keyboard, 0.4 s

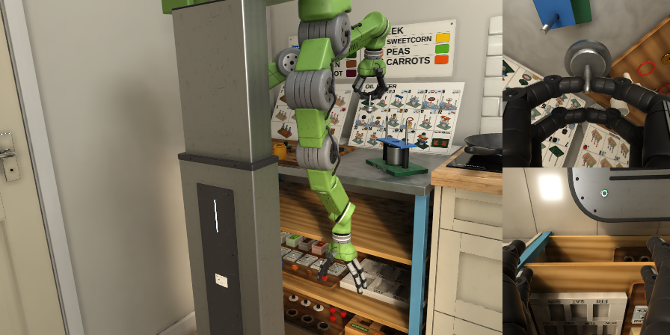R 265 733 1222, 0 100 0, -78 0 63, 126, tips 18 -74 147, 18 74 147, -18 74 147, -18 -74 147. L 415 151 1465, -1 96 27, -100 -1 0, 3, tips 18 10 131, 18 -9 131, -18 -6 129, -18 6 130. Base. Camera 1247, -1 25 97, 100 6 0

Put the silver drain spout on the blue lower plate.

L> d53 f30 s70 x3
